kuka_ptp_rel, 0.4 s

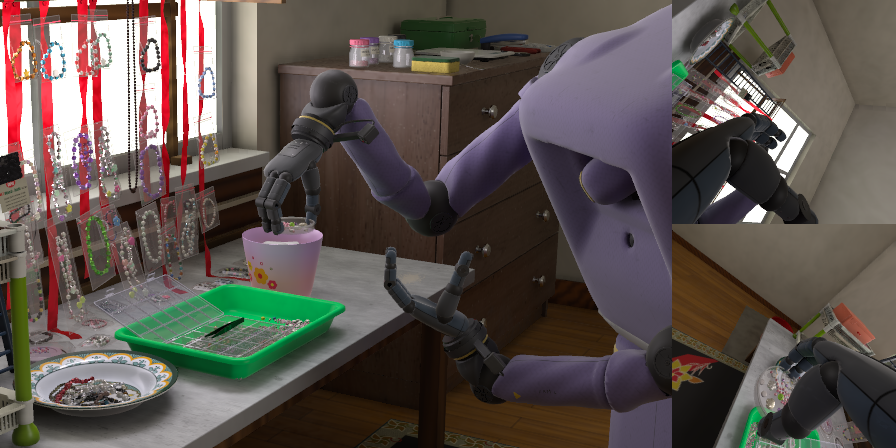R joints 66 15 -14 106 34 -101 -2, 682 -183 676, 1 2 -100, 86 51 2, 60, tips 17 3 106, 26 79 107, 7 79 107. L joints 40 -3 -61 67 33 74 141, 529 -33 647, 0 -1 100, -94 34 1, 83, tips 17 11 104, 26 -92 107, 7 -92 107. Torso joints 20. Camera 1070 1348 1043, -28 -93 -23, -96 28 2

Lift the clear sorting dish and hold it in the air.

R: PTP_REL {A1 4.51, A2 2.95, A3 -9.32, A4 5.97, A5 13.56, A6 -0.96, A7 2.60}
R: GRIP(45.7)
L: PTP_REL {A1 3.95, A2 -2.10, A3 -3.12, A4 -4.78, A5 4.02, A6 2.06, A7 -0.97}
